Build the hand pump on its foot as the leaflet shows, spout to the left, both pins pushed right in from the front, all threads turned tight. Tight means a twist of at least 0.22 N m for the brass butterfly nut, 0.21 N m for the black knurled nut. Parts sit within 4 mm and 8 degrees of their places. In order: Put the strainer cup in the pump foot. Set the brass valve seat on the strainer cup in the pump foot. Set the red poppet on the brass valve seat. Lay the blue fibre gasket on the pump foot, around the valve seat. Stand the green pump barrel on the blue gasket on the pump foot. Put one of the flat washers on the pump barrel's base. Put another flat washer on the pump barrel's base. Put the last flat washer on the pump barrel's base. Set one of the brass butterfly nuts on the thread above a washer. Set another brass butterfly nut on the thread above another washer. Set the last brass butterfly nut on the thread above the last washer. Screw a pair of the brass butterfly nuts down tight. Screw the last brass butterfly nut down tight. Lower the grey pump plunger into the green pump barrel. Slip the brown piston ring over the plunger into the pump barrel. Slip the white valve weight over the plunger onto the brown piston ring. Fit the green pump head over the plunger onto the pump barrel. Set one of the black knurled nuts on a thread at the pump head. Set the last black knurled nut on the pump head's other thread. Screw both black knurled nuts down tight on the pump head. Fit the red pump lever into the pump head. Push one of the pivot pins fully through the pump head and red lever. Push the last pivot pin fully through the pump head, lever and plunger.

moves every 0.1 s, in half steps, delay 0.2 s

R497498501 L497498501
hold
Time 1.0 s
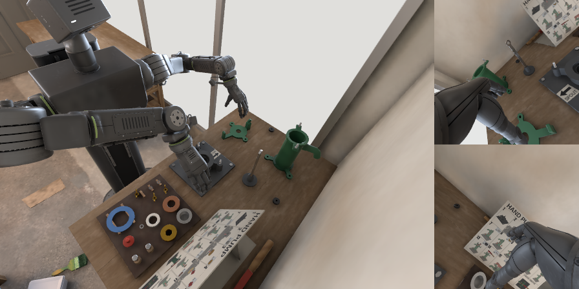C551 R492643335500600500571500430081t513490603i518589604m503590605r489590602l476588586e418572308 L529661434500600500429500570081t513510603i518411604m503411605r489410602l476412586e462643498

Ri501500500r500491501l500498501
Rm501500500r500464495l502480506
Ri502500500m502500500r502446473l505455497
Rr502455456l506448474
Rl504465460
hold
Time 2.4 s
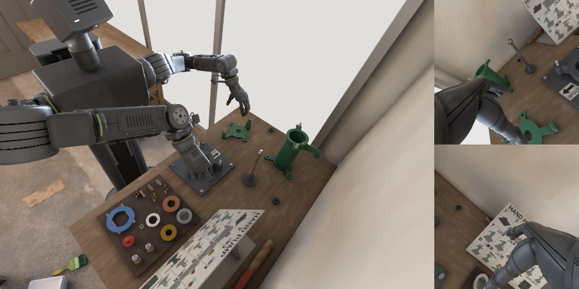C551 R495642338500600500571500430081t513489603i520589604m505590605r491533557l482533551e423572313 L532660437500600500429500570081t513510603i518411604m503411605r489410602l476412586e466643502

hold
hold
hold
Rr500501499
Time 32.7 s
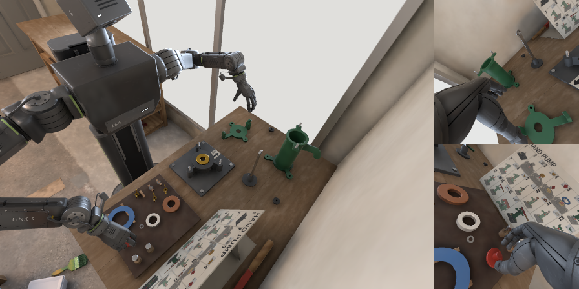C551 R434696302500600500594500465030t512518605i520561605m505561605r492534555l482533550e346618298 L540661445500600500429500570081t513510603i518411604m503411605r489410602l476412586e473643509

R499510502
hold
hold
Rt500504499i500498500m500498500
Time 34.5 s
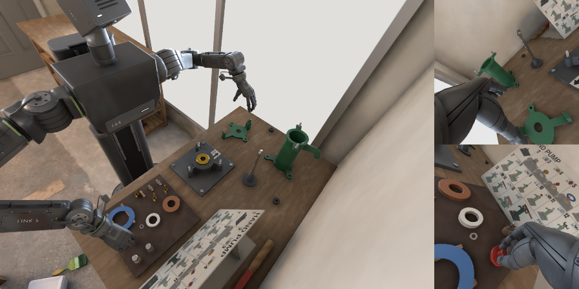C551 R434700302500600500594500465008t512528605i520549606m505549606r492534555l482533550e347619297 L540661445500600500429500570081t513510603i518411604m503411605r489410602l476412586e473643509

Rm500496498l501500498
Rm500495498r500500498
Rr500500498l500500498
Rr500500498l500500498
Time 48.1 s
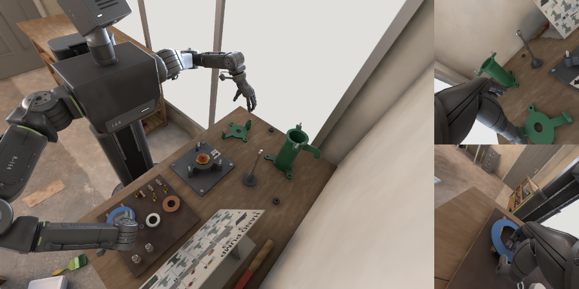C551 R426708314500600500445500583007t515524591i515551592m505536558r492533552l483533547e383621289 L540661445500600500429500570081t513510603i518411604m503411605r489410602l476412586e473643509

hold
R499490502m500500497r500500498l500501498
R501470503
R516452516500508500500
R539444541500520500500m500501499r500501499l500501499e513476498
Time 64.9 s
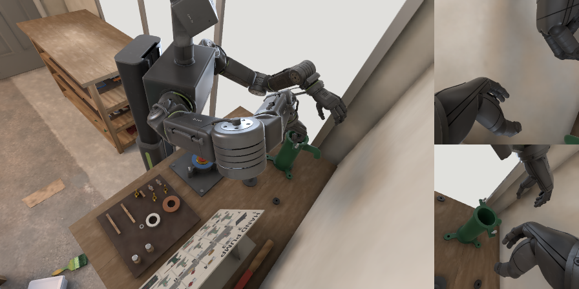C551 R573641374500599488597503525036t512515604i520564605m505564605r492534555l482533550e512576311 L611628390551584479462543582050t513492604i518429605m503430605r490429602l477427592e560649471

hold
hold
hold
hold
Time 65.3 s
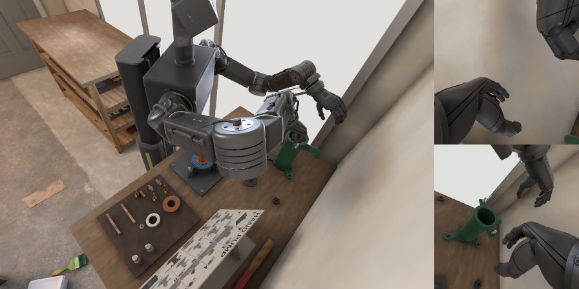C551 R573641374500599488597503525036t512515604i520564605m505564605r492534555l482533550e512576310 L612628390551584479462543582050t513492604i518429605m503430605r490429602l477427592e560649471

hold
hold
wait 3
B500503498
B500505497
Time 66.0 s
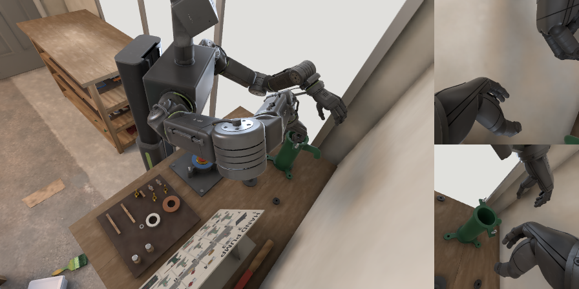C551 R573641374500599488597503525036t512515604i520564605m505564605r492534555l482533550e512576310 L611628390551584479462543582050t513492604i518429605m503430605r490429602l477427592e560649471

B500506497
B500504498
L501506503503506502500e502494508 B500498501
L504522505508514507500e507482525
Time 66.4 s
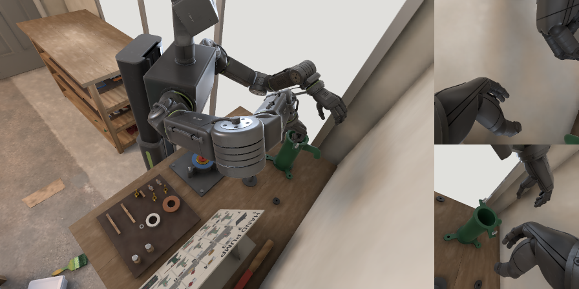C551 R573641375500599488597503524036t512515604i520564605m505564605r492534555l482533550e512576312 L612628391551584479463543582050t513492604i518429605m503430605r490429602l477427592e561649472

L506536497514524512500e509474528
L508544491516532516500e514468520
L506546490518538517500e517460510
L505546484520538518500e519460495
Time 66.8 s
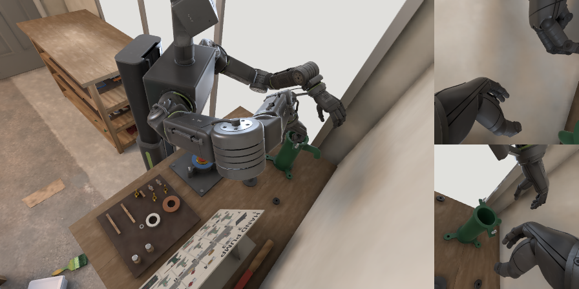C551 R573641374500599489597503525036t512515604i520564605m505564605r492534555l482533550e512576311 L612631390547586479467539586050t513492604i518429605m503430605r490429602l477427592e562647475

R503500511500506500500 L503544479520538518500e519460483
R509506524501514498500 L502542473519538520500e519460472
R518510540501526498500 L503542474519540520500e520454465
R525514556501534498500 L504544477519540520500e519452458
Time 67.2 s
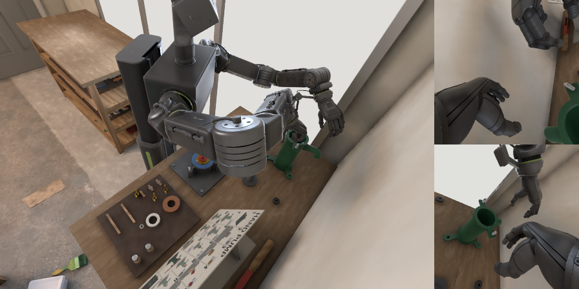C551 R573641375499599488597503523036t512515604i520564605m505564605r492534555l482533550e512576312 L613640387531593481486524596050t513492604i518429605m503430605r490429602l477427592e565641475

R529516565501538498500 L504544477520540518500e517450450
R532516569502540497500 L502544476520538518500e514452439
R530514568502540497500 L501544478520538518500e511452428
R530516568502540497500 L501544482520538518500e505454420
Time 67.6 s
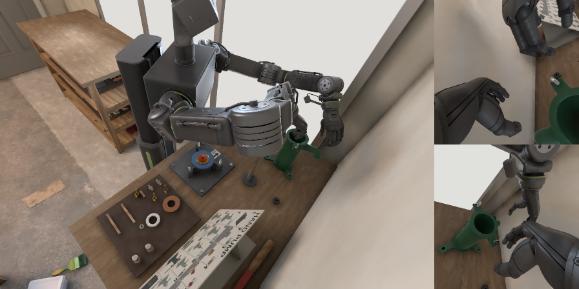C551 R578644384498599489600503504036t512515604i520564605m505564605r492534555l482533550e521574322 L614649383516598487506512599050t513492604i518429605m503430605r490429602l477427592e568633469

R530516568502540497500 L500542507518536517500e501462438
R530516568502540497500 L499540546515530513500e505470480
R525524561502536497500e534506598 L500544569510522510500e503482518
R517538547500526496500e524506583 L499550571508514507500e504492537
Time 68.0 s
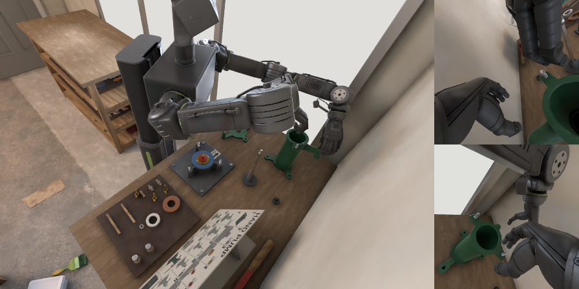C551 R584647395497600491598501481036t512515604i520564605m505564605r492534555l482533550e530574338 L614656382504600496527503596050t513492604i518429605m503430605r490429602l477427592e569626457

R509542528499516497500e517510558 L498546552e501500531
R503528511 L496532528e500504516
Le500502504
hold
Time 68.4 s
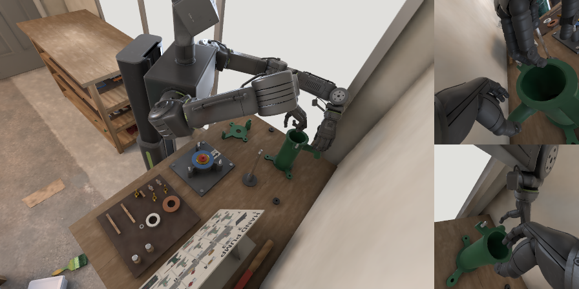C551 R587653403497600491594500466036t512515604i520564605m505564605r492534555l482533550e535575352 L614664393500600499535501594050t513492604i518429605m503430605r490429602l477427592e570624462

hold
hold
hold
hold
L497496498
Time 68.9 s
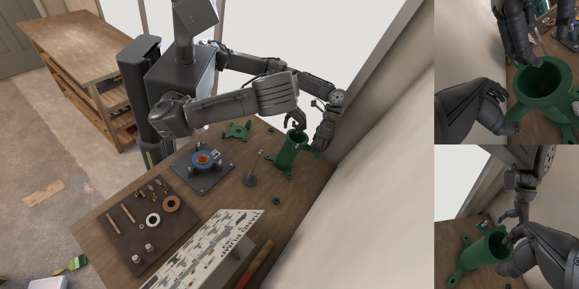C551 R587653403497600491594500466036t512515604i520564605m505564605r492534555l482533550e536576353 L614666393500600500535500594050t513492604i518429605m503430605r490429602l477427592e570624463

R498498496
hold
hold
hold
R496520500 L495520497
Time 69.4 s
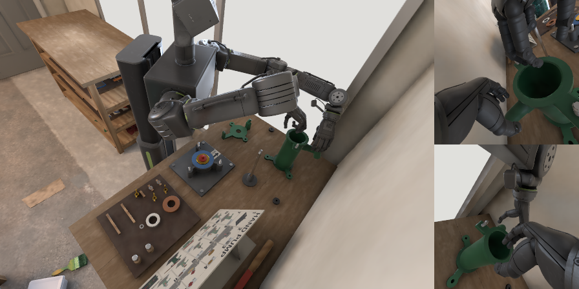C551 R587653402497600491594500466036t512515604i520564605m505564605r492534555l482533550e536576353 L614665393500600500535500594050t513492604i518429605m503430605r490429602l477427592e570624463

R494540499 L496540495e497506494
R494552499 L496552495e496510491
R497550498 L497548498e496512491
R496544500501500498500 L496544500
